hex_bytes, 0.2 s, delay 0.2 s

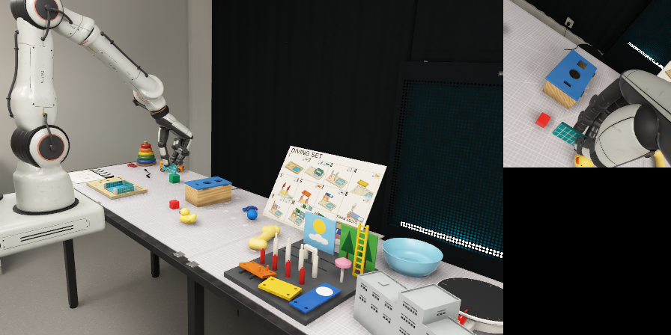R -295 373 1495, -14 99 -6, 76 14 64, 1, tips 22 55 176, 34 77 178, 9 78 177, -14 61 79, -31 59 72. Base. Camera 587, 1 25 97, 100 -3 0

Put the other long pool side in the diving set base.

A4278288C7BA805806FFF800800800800800800800800800800800800800800800800800800
